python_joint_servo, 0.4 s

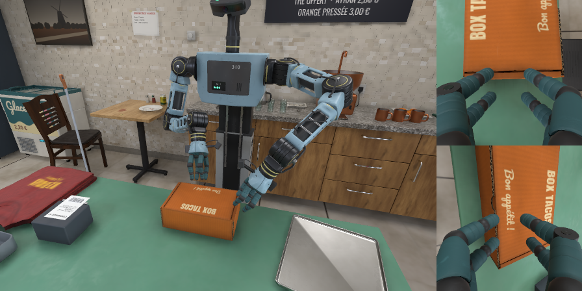R joints 9 13 -43 117 2 -83 42, 442 -16 906, 50 21 -84, 85 3 52, 26, tips 18 -20 131, 19 22 131, -19 32 131, -19 -22 131. L joints 84 47 -113 85 117 -43 22, 514 165 889, 6 -49 -87, -100 -3 -5, 38, tips 19 26 131, 19 -28 132, -19 -26 131, -19 25 131. Torso joints 772. Base. Camera 1120 254 1364, -88 -25 -41, -29 96 2
right.servo_j([0.149, 0.226, -0.749, 2.042, 0.043, -1.451, 0.734])
right.gripper.move(0.026)
right.move_thumb(0.018, -0.020, 0.131)
right.move_index(0.019, 0.022, 0.131)
right.move_middle(-0.019, 0.032, 0.131)
right.move_ring(-0.019, -0.022, 0.131)
left.servo_j([1.461, 0.828, -1.977, 1.491, 2.047, -0.755, 0.378])
left.gripper.move(0.038)
left.move_thumb(0.019, 0.026, 0.131)
left.move_index(0.019, -0.028, 0.132)
left.move_middle(-0.019, -0.026, 0.131)
left.move_ring(-0.019, 0.025, 0.131)
torso.move(0.772)
base.move(0.000, 0.000, 0.000)

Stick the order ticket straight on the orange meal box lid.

right.servo_j([-0.024, 0.502, -0.575, 2.173, -0.151, -1.223, 0.839])
right.gripper.move(0.001)
right.move_thumb(0.018, -0.005, 0.126)
right.move_index(0.019, -0.001, 0.124)
right.move_middle(-0.019, 0.006, 0.125)
right.move_ring(-0.019, 0.001, 0.124)
left.servo_j([1.887, 0.459, -2.163, 1.754, 1.382, -0.969, 1.420])
left.gripper.move(0.025)
left.move_thumb(0.019, 0.020, 0.131)
left.move_index(0.019, -0.019, 0.131)
left.move_middle(-0.019, -0.019, 0.131)
left.move_ring(-0.019, 0.019, 0.131)
base.move(0.000, 0.000, 0.001)
